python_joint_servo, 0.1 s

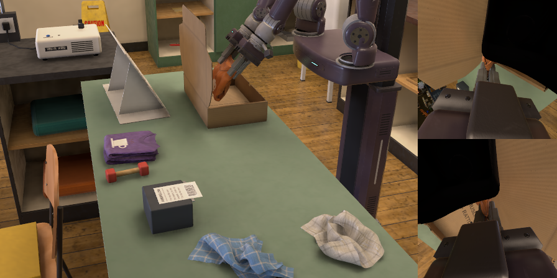R joints -27 -7 55 103 -118 20 51, 462 -62 189, 67 0 -74, 74 -1 67, 10. L joints -27 -3 50 106 -120 21 53, 464 62 187, 66 1 -75, -75 0 -66, 7. Torso joints 735. Base. Camera 984 1673 815, -23 -86 -47, -96 26 -1
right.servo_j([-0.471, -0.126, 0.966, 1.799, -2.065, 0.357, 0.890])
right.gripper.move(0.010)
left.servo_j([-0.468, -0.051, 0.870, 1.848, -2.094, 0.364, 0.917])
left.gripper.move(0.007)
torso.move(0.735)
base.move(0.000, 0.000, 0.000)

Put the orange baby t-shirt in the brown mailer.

right.servo_j([-0.452, -0.091, 1.068, 1.678, -2.153, 0.364, 0.966])
right.gripper.move(0.006)
left.servo_j([-0.448, -0.016, 0.959, 1.745, -2.178, 0.372, 0.985])
left.gripper.move(0.004)
